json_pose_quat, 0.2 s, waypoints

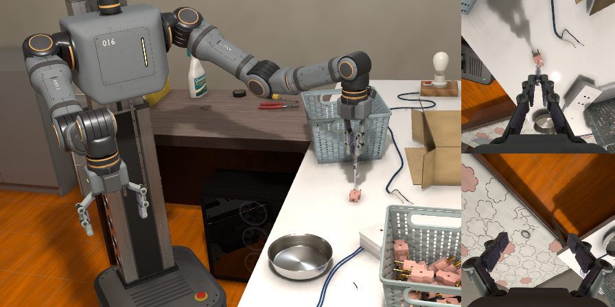R 641 -216 190, 0 0 -100, 0 100 0, 106. L 591 453 156, 0 0 -100, 92 39 0, 11. Camera 1676 -406 806, -82 38 -42, 45 89 -9
{"right": {"position": [0.641, -0.216, 0.190], "rotation": [0.001, 0.000, -1.000, 0.001], "gripper": 0.106}, "left": {"position": [0.591, 0.453, 0.156], "rotation": [0.001, -0.551, -0.835, 0.001], "gripper": 0.011}}

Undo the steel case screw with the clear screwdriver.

{"right": {"position": [0.641, -0.216, 0.191], "rotation": [0.000, 0.000, -1.000, 0.000]}, "left": {"position": [0.589, 0.454, 0.157], "rotation": [0.001, -0.774, -0.634, 0.001], "gripper": 0.002}}
